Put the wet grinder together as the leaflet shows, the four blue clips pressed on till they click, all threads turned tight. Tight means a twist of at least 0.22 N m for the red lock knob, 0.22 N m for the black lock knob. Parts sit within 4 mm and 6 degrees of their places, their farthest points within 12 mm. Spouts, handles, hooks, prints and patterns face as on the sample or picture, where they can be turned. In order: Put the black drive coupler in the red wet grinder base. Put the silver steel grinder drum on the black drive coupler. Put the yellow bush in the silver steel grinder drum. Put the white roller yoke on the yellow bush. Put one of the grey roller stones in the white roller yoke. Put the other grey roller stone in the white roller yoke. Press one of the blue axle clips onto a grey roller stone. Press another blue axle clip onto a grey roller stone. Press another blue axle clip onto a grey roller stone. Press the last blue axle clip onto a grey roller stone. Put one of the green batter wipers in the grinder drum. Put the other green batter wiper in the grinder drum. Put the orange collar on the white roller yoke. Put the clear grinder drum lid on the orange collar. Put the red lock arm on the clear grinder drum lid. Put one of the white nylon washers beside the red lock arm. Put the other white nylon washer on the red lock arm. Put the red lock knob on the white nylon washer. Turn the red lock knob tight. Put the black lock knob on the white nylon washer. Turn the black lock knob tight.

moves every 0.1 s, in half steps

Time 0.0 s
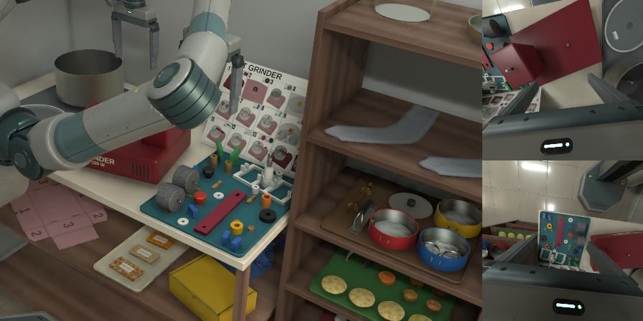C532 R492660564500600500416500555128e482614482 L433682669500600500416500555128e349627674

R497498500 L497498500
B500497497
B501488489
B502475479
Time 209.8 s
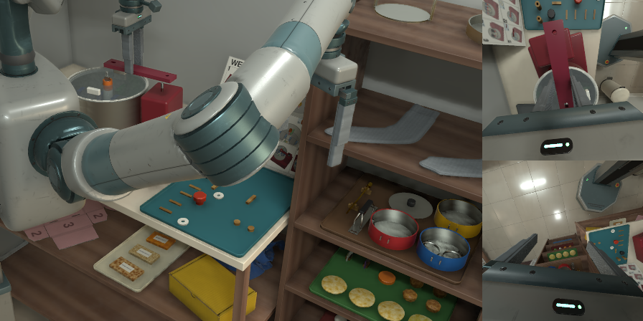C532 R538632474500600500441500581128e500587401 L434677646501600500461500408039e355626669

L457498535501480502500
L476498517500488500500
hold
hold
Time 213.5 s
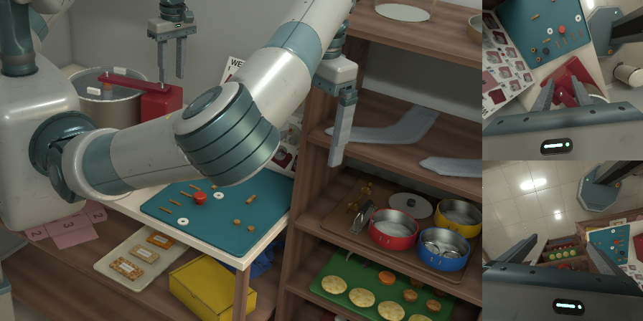C532 R538632474500600500441500581128e500587401 L467675624500600500423500437044e393618665

L589568434499548498500
L579582442499548498500
L567598450499546498500
L558610455499546498500
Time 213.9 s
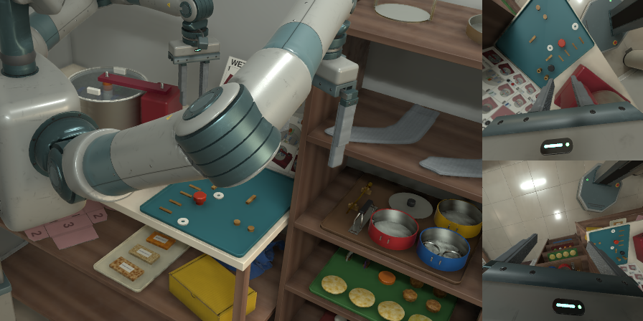C532 R538632474500600500441500581128e500587401 L481687614500600500408500460044e411624661

L551620460499546498500e567566480
L546626464499544498500
L545628467501544497500
L543628467501544497500
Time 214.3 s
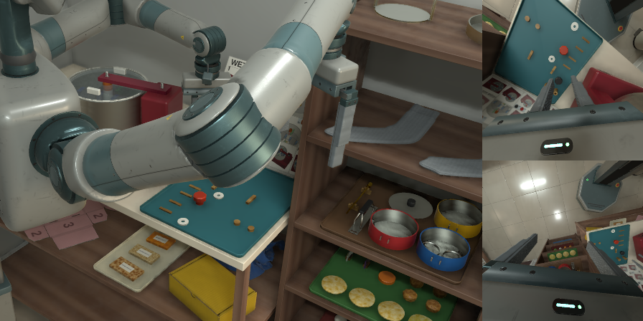C532 R538632474500600500441500581128e500587401 L490708607500600500401500485044e421635658

L543628467499544498500
L543626467500542500500
L540616470500538500500
L535602474501534497500
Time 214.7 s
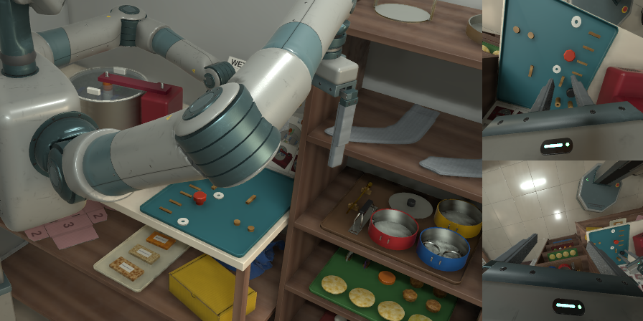C532 R538632474500600500441500581128e500587401 L498729602499600500400499510044e431649652

L527576480501526497500
L516554486501520497500
L508528493
hold
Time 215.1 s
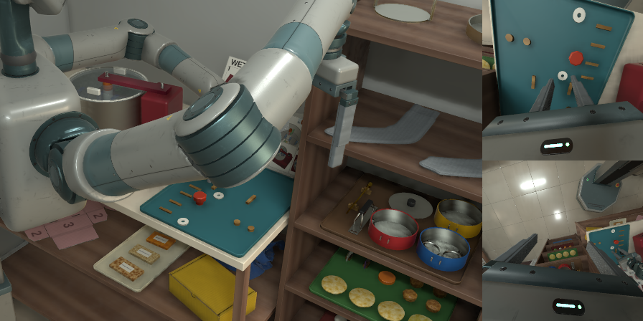C532 R538632474500600500441500581128e500587401 L502740599500600501403500523044e435655649

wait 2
L497498499
hold
L497508499
L496526499
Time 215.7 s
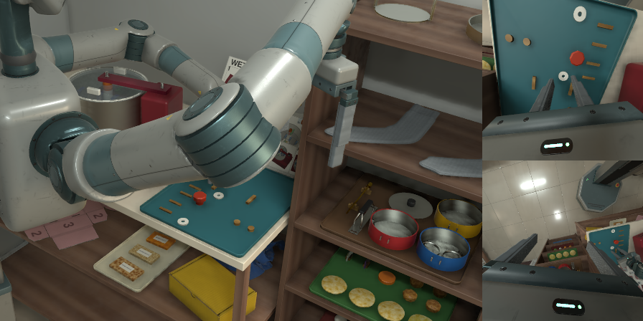C532 R538632474500600500441500581128e500587401 L502741599500600501403500523044e435656649

L494544500
L494554500
L496550499
L496538501
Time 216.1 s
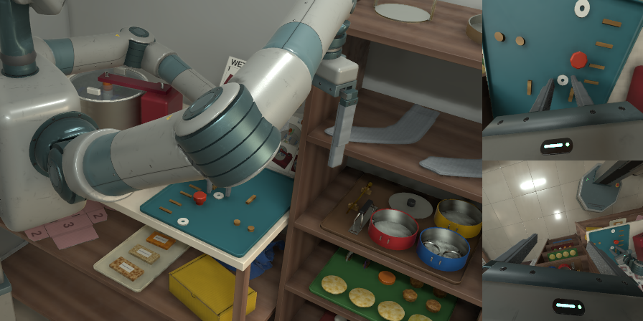C532 R538632474500600500441500581128e500587401 L501750599500600501403500523044e435661648

L498524501
hold
hold
hold
L496498499498500501470
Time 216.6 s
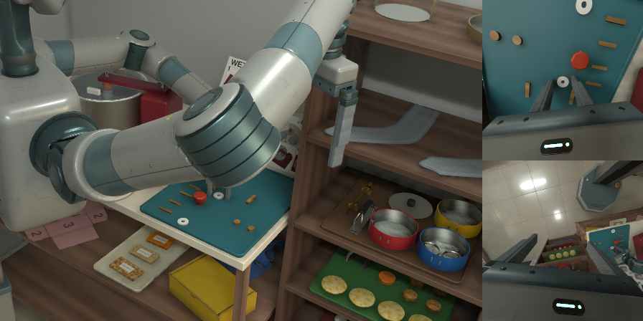C532 R538632474500600500441500581128e500587401 L501752599500600501403500523044e435663647

hold
hold
L498498501
L498492501
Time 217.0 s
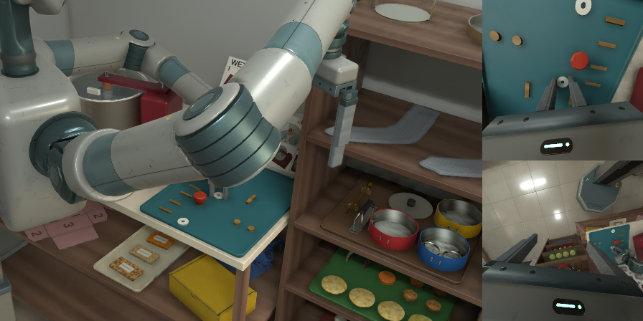C532 R538632474500600500441500581128e500587401 L501752599500600500403500523029e435663648

L498480501e503482501
L498452501
L498416501
L497410499
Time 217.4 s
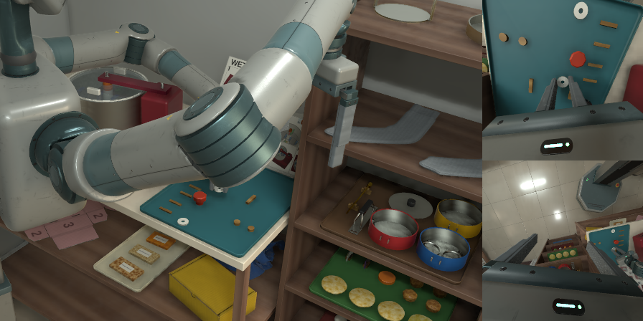C532 R538632474500600500441500581128e500587401 L501744599500600500403500523029e435658648

L497434499
hold
hold
hold
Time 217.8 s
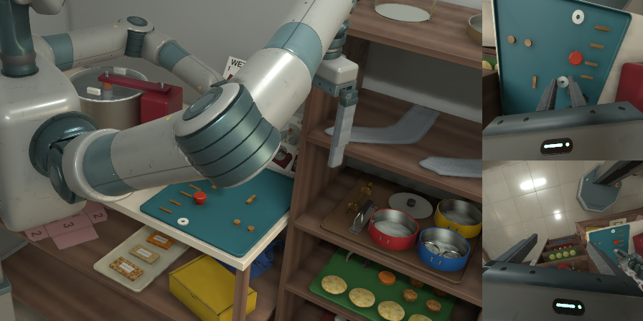C532 R538632474500600500441500581128e500587401 L501738599500600500403500523029e435653649

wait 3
L496498501
hold
hold
L479458518
L463418533500502500500
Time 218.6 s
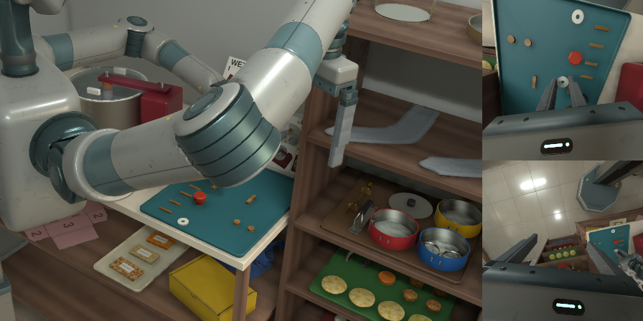C532 R538632474500600500441500581128e500587401 L501737599500600500403500523029e434653650

L449384546499504498500
L446374550500506500500
L444374550
L446374550501504502500
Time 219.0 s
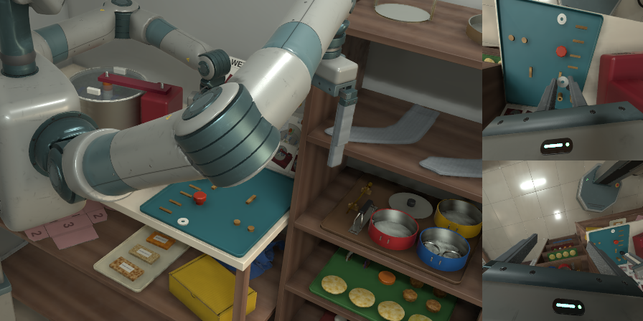C532 R538632474500600500441500581128e500587401 L493718607501600500403501525029e423642657

L448374549501504502500e436426528
L446374550
L444372552500504500500
L442374551500504500500
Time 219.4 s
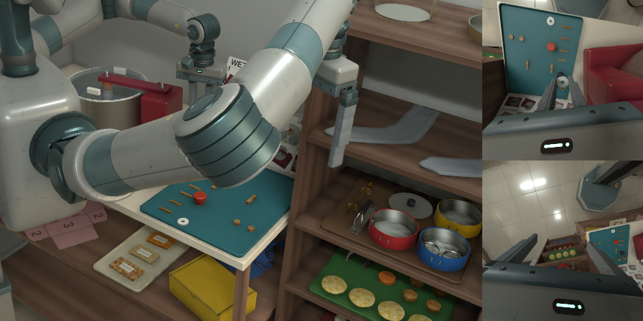C532 R538632474500600500441500581128e500587401 L484697616501600500404500527029e412630661

L441378553500506500500
L438384557
L430398566501504502500e421458516
L423418575501504502500e411470518
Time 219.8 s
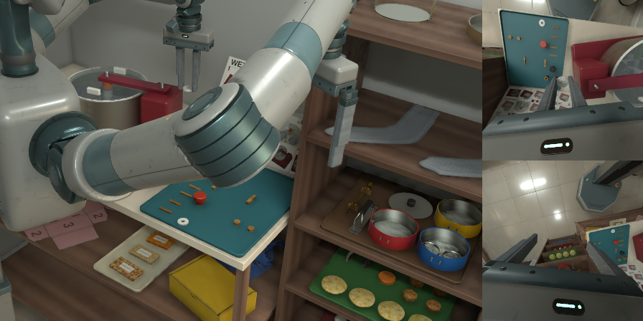C532 R538632474500600500441500581128e500587401 L474678625501600500405501530029e399621664

L418448579e405486520
L420476574
L435492560500502500500
L452498543
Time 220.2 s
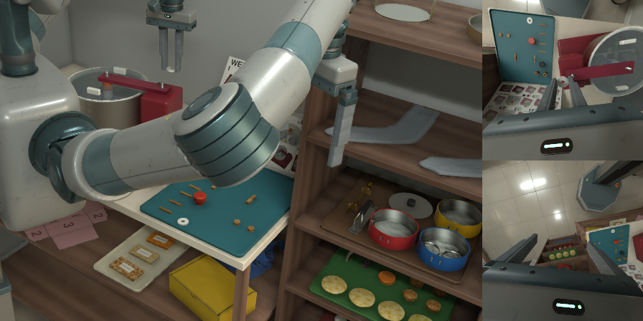C532 R538632474500600500441500581128e500587401 L462671637501600500405501531029e384620668

L473500525
hold
L496500501501500502500
L497498499
